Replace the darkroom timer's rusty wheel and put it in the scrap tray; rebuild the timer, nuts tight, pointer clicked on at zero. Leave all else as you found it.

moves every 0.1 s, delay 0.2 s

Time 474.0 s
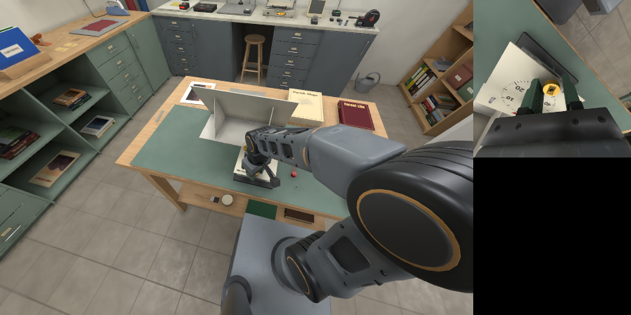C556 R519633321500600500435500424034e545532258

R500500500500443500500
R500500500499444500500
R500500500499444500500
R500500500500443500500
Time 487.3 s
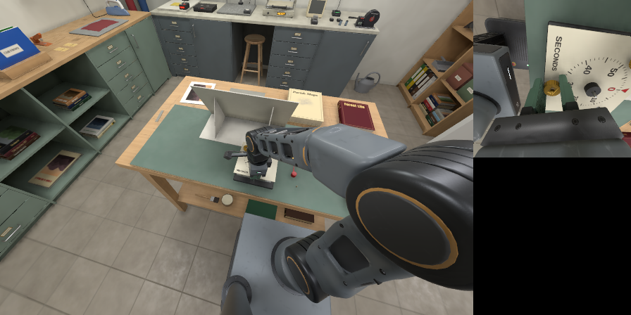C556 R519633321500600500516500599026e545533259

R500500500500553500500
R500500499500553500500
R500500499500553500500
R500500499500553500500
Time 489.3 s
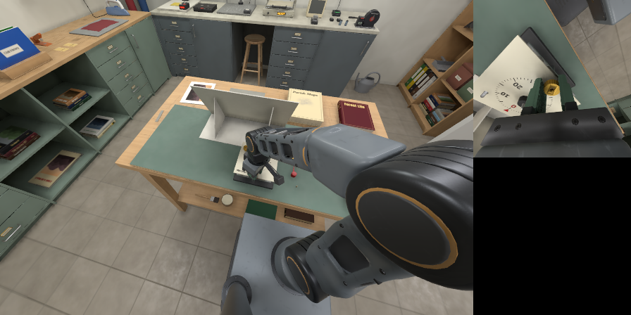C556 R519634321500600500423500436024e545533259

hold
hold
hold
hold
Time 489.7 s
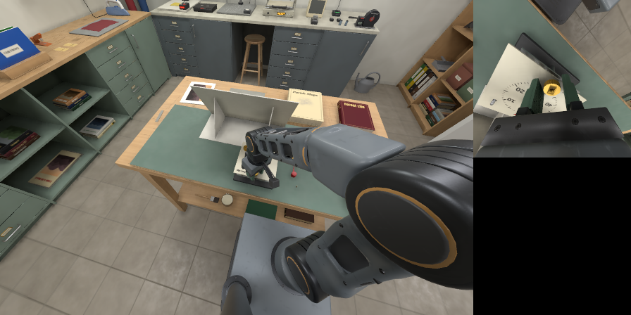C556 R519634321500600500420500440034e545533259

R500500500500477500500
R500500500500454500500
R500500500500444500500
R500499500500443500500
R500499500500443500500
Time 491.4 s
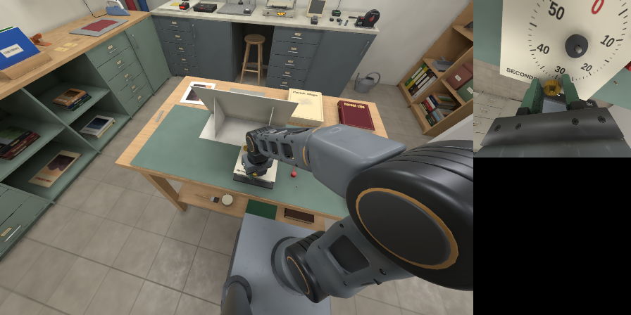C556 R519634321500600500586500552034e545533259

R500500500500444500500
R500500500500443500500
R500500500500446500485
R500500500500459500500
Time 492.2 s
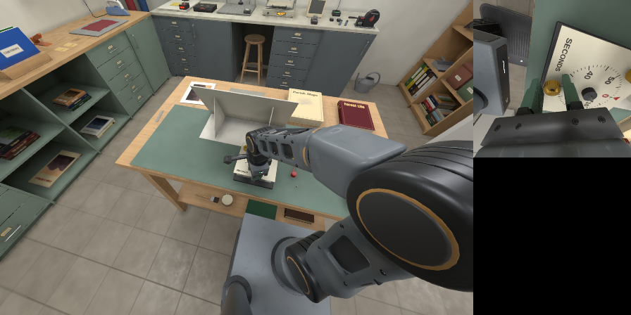C555 R519634321500600500476500597034e545533259

R500500500500500500500
hold
hold
hold
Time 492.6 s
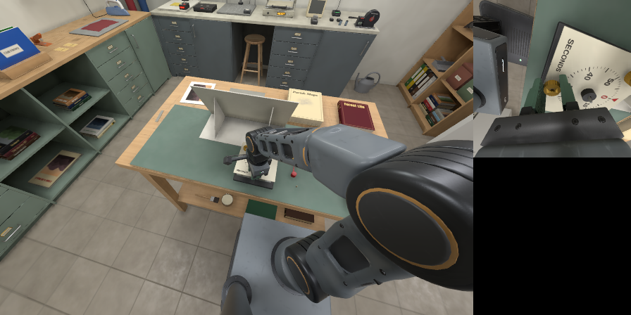C555 R519634321500600500476500597026e545533259

R500500500500520500500
R500500500500540500500
R500500500500548500500
R500500500500548500500
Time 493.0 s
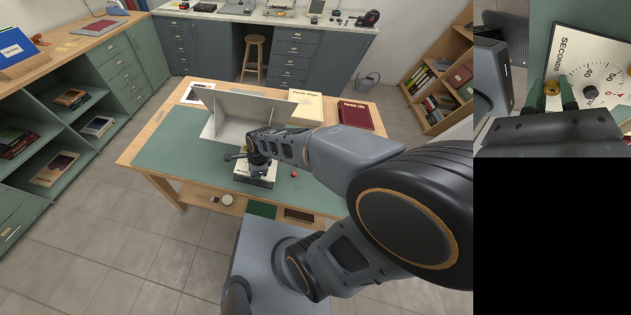C556 R519634321500600500504500600026e545533259

R500500500500548500500
R500500500500549500500
R500500500500549500500
R500500500500548500500
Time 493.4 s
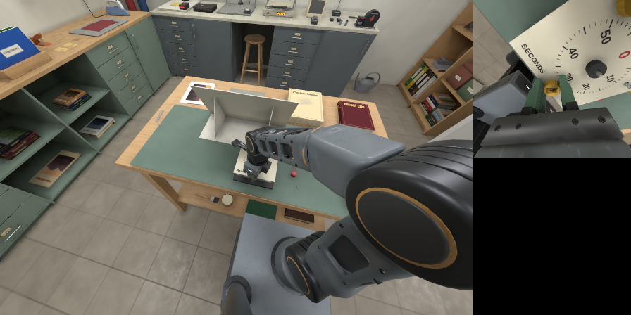C556 R519634321500600500569500573026e545533259

R500500499500548500500
R500500499500549500500
R500500499500549500500
R500500499500549500500
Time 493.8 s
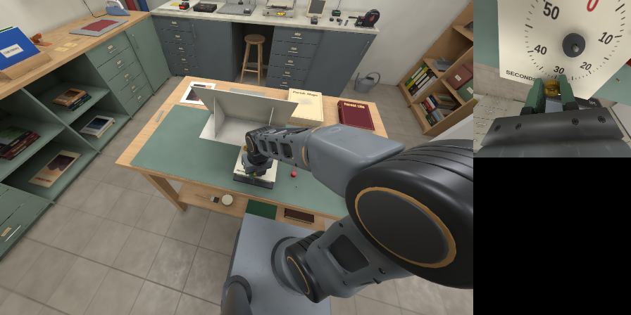C556 R519634321500600500600500510026e545533259

R500500499501549500500
R500500499501547500500
R500500499500543500500
R499500499500538501500
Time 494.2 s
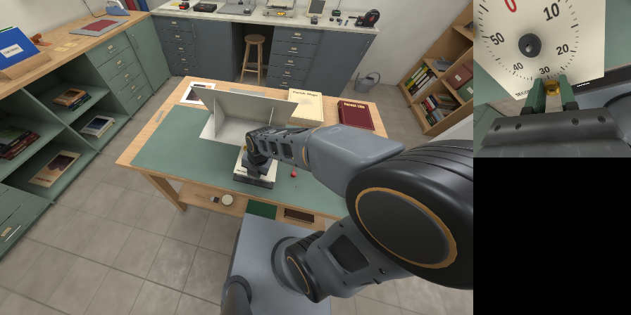C556 R519634321500600500582500442026e545533259

R499500500500535501500
R499500500500535500500
R499500500500535500500
R499500500500534500500
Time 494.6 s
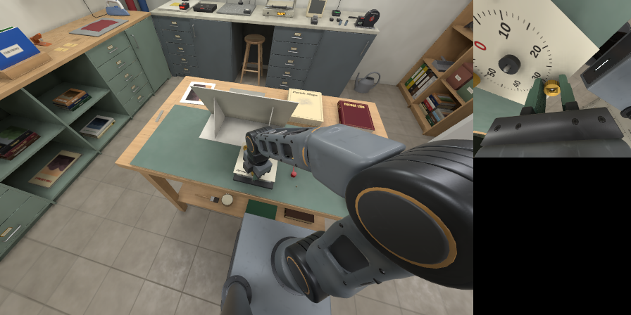C555 R519634321500600500541500409026e545533259

R500500500500526500500
R500500500500517500500
R500500500501512500500
R500500500501511500500
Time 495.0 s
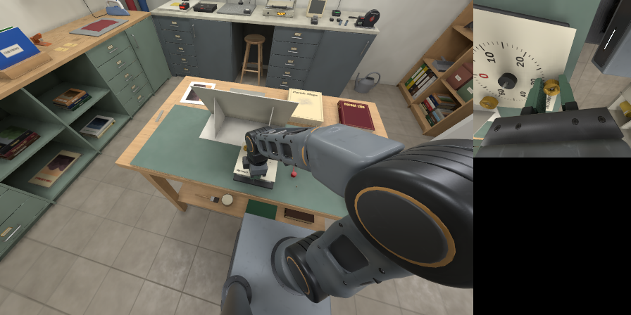C556 R519634321500600500503500400024e545533259

R500500500500512500500
R500500500500512500500
R501500500500512500500
R501500500500512500500
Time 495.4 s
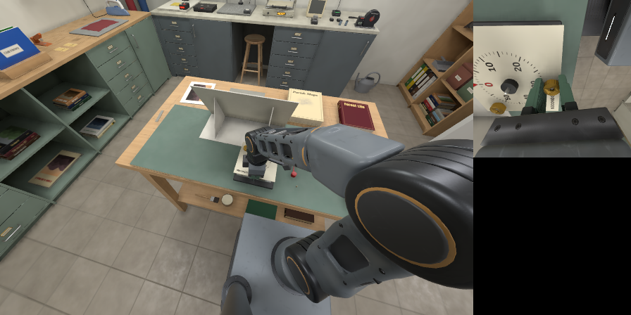C556 R519634321500600500487500401024e545533259

R500499500500512500500
R500500500500498500500
hold
hold
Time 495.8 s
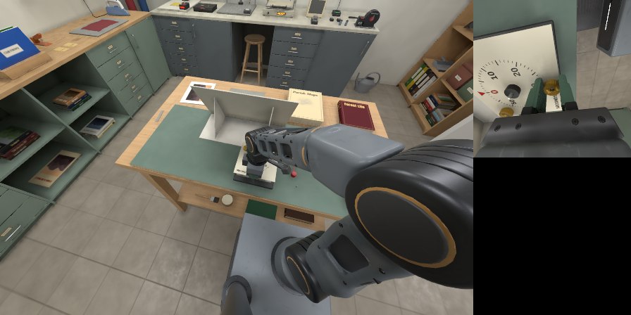C556 R519634321500600500477500403024e545533259

hold
hold
R500500500500499500512
hold
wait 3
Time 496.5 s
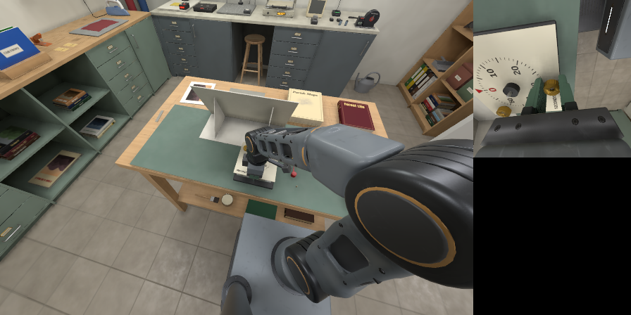C556 R519634321500600500480500402029e545533259

hold
R501498500
R501491500
R501484501
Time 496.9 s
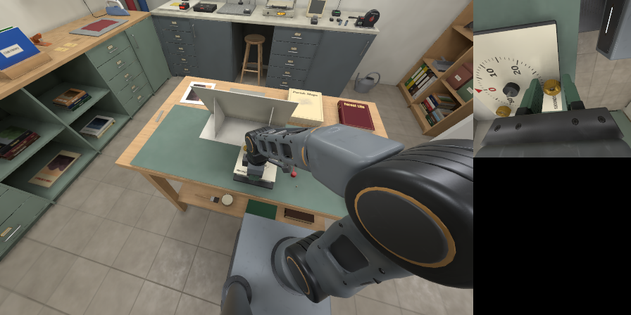C556 R519634321500600500480500402036e545533259

R508485505500496500500
R517491510500491500500
R531496517500481500500
R541500523500471500500
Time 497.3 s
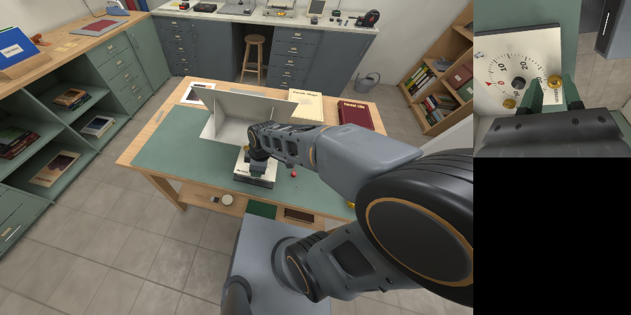C556 R522628323500600500487500401036e547532256

R546503526500463500500
R547506526500458500500
R547508526500455499500
R547511526500455499500
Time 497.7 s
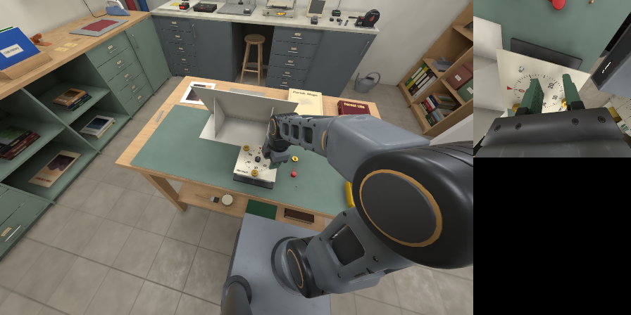C555 R541629334499600500537500407036e548533263

R545514526500456499500
R544519525500458499500
R538525521500464499500
R530529517500471500500
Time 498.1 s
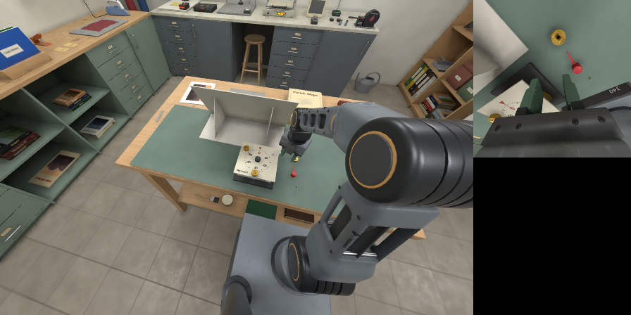C555 R560635344500600500585500447036e553537275

R518526510500482500500
R507520504501491499500
R501511501501496499500
hold
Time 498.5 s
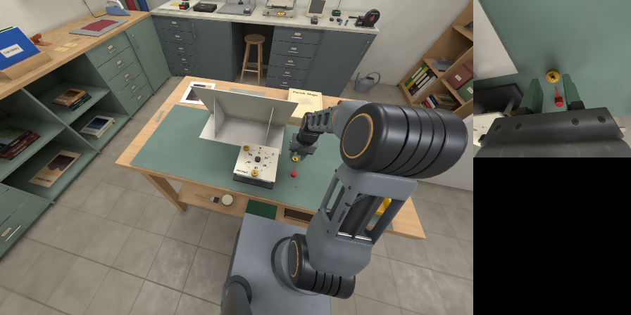C556 R568645349500600500597500474036e557541285

hold
hold
R500505500
R500511499500501500500
R500512499
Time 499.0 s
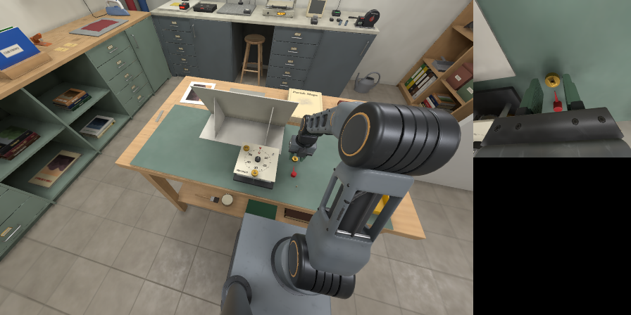C555 R568646349500600500597500476036e557542286

R500509500
R500505500
hold
hold
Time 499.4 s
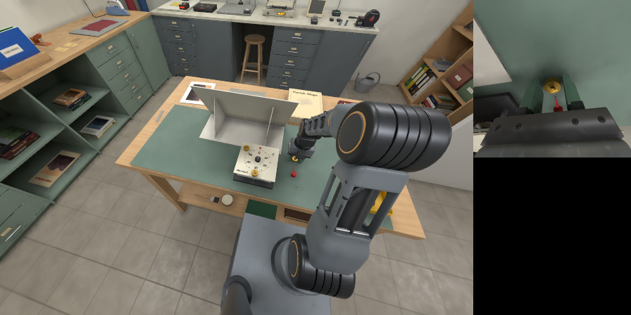C556 R568651349500600500597500475036e557543288

R500500500500500500485
hold
hold
hold
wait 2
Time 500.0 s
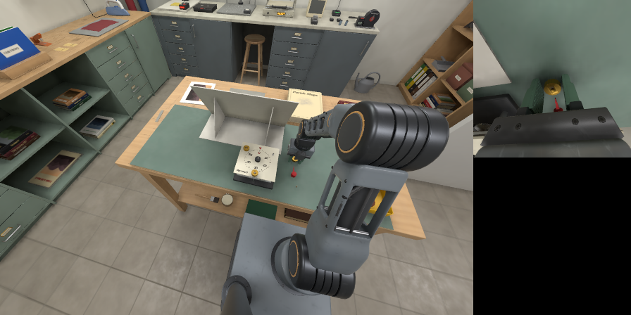C556 R568651349500600500597500475025e557543289

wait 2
R499492500500491500500
R497483499500480500500
R493479498500467500500
R489479498500457500500
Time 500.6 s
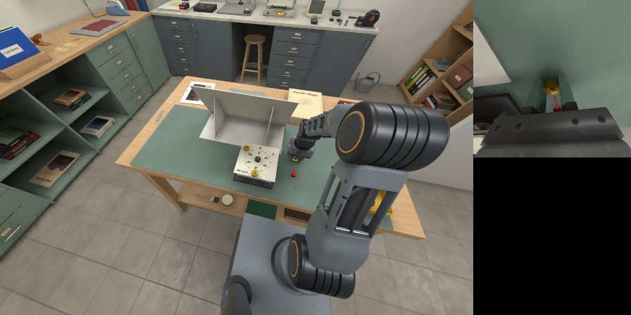C556 R568649349500600500599500484024e557542286

R487481498499451500500
R487484498499450500500
R487487498500450500500
R486488498500450500500
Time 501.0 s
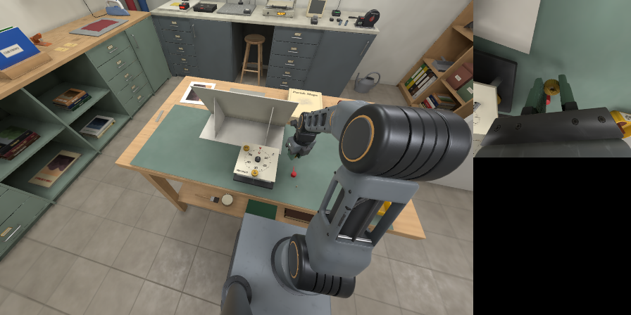C555 R563640348500600500589500546024e554539281

R486489497500451500500
R486489498499450500500
R486489497499450500500
R486490498500450500500
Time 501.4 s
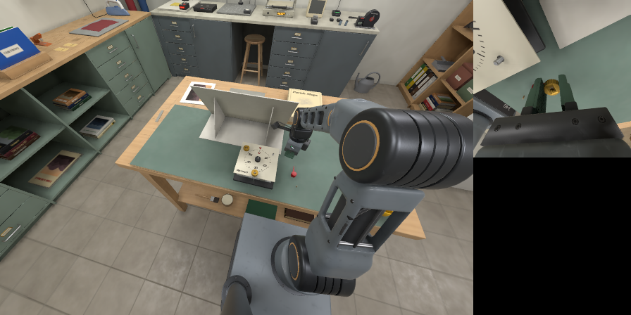C556 R558635347500600500535500594024e552537277

R485491497500450501500
R484491497500451500500
R482491497500450500500
R481491497500451500500
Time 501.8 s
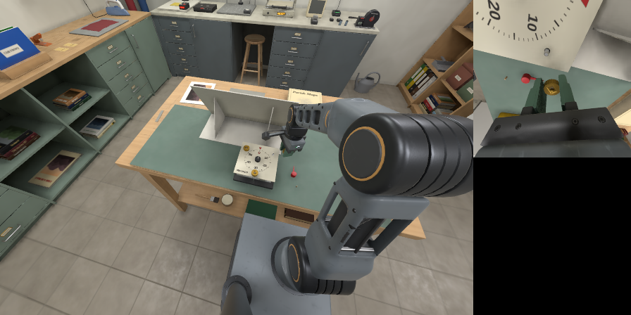C556 R551631346500600500463500593024e550536274

R480493497499454500500
R480496497500459500500
R485502498500471500500
R492507498500483501500
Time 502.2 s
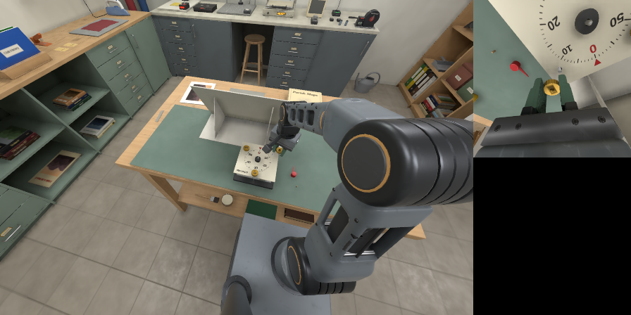C556 R543628344500600500412500547024e548535271

R497506499500492501500
R499502500
R500500500
hold
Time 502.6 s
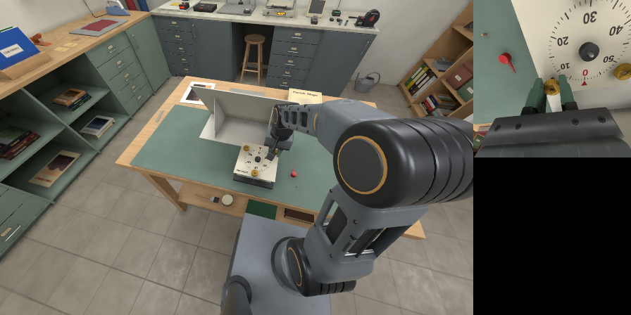C556 R540630344500600500403499525024e547535272

hold
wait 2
R500501500
R500502499
R500504499
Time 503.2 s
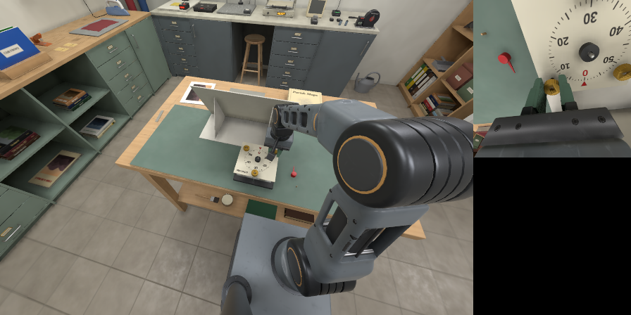C555 R540630344500600500403499526024e547535272

R500505500
R500507500
R500500500
hold
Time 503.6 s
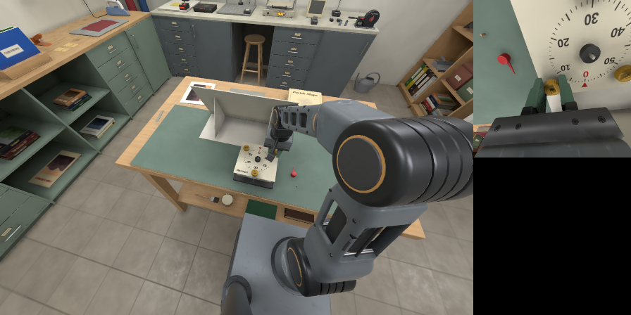C555 R540631344500600501403499526024e547536273

hold
hold
hold
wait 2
R500501500
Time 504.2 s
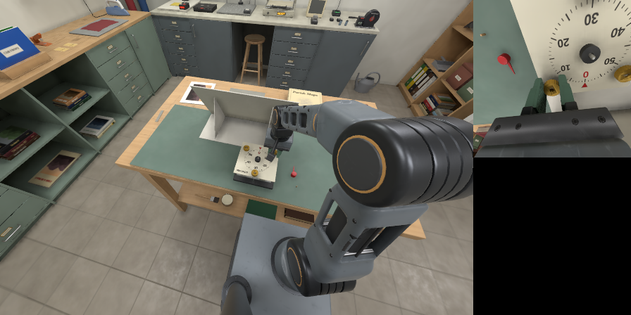C556 R540631344500600500403499526024e547535272

R500502500
R501502500
R501503500
R500503500499500499500
R500502500
hold
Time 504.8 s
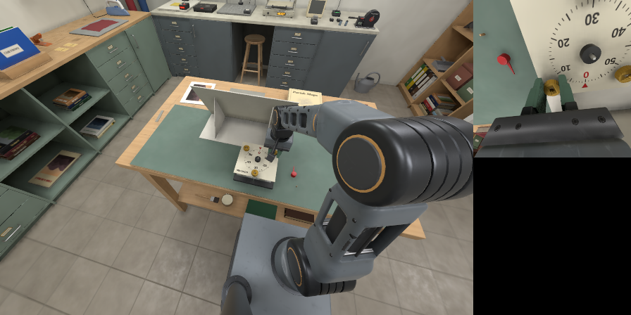C555 R540631344499600501403499526024e547536273

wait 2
R501503501
R501502500
R502502500
R502502499
R501502498500500500500
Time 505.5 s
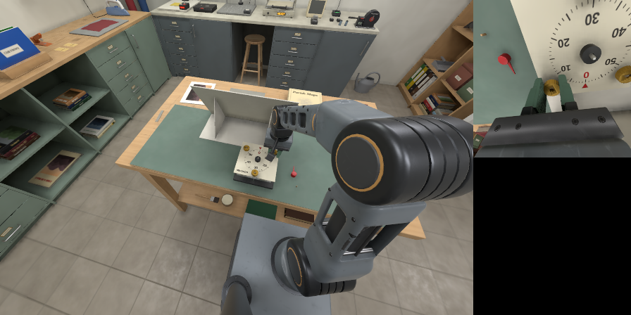C555 R540631344500600500403500526024e547536273

R500502499
R500503499
hold
R500503499
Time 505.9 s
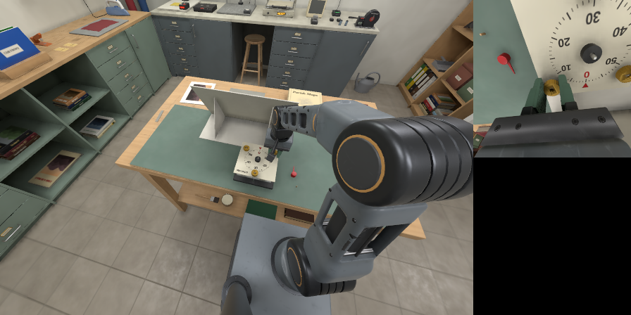C555 R540631344500600500403500526024e547536273

R500502499
hold
R500502500
R500502500500500500500
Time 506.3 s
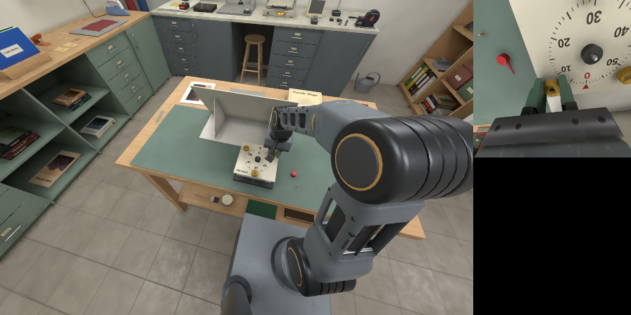C556 R540632344500600500403500526024e547536273

hold
R500501499
R500502500
R500503500
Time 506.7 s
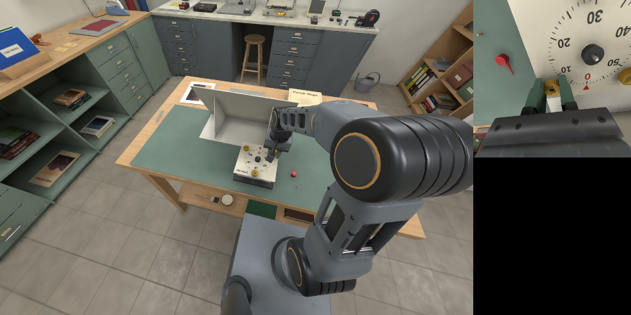C556 R540633344500600500403500526024e547536274

hold
hold
hold
hold
R500502500
hold
R500500500
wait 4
R500501500500522500500
R500501500500544500500
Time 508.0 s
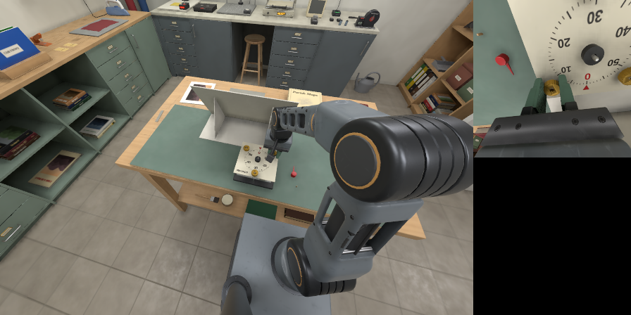C556 R540633344500600500403500526024e547536274

R499501501500554500500
R499501501500555500500
R499501501500554500500
R499501501501555500500
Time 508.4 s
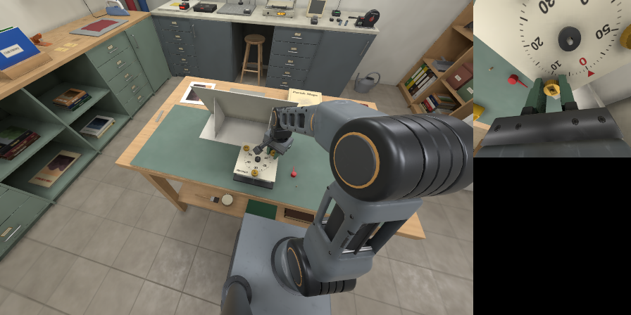C555 R540633344500600500443500582024e547536274

R499501501501555500500
R499501501500555500500
R499501501500554500500
R499501502501554500500
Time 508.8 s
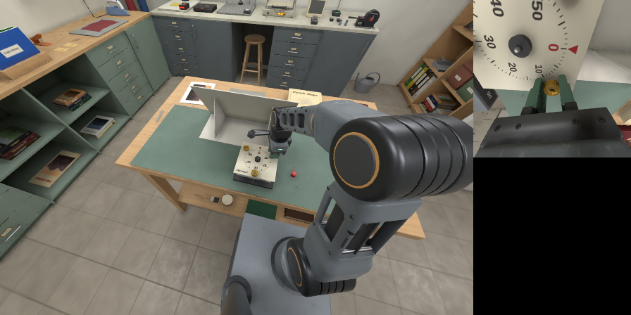C555 R540633344500600500520500598024e547536274

R499501502501555500500
R499501502501555500500
R500501502501554500500
R500501502501554500500
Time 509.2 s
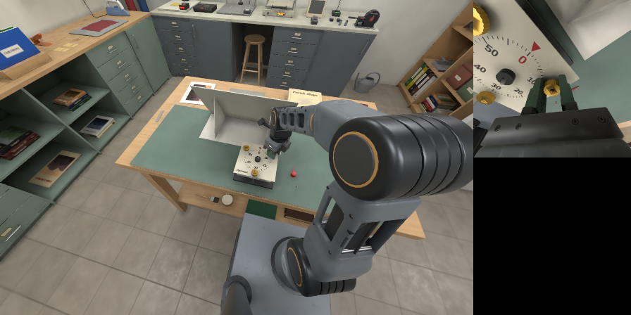C555 R540633344500600499584500554024e547536275

R500501502501555500500
R500501502501555500500
R500501502501554500500
R500501502501554500500
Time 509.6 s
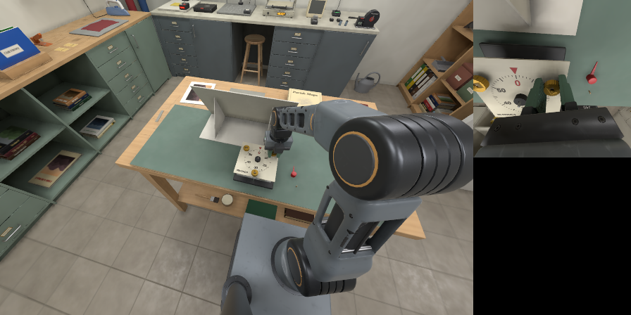C555 R540633344500600499597500478024e547536275

R500501502501555500500
R501501502501555500500
R501501502501555500500
R501501502501555499500
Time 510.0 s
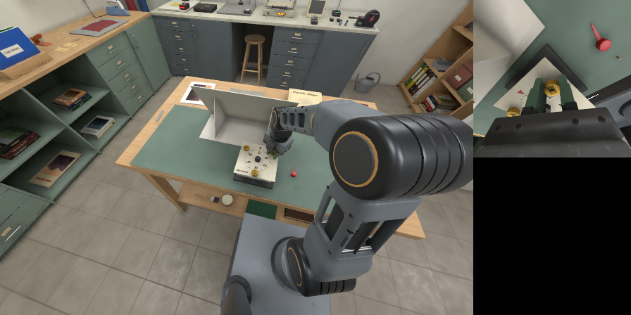C555 R540633344500600499552499415024e547536275

R501501501501554499500
R501501501501554500500
R501501501501554500500
R501501501501551500510
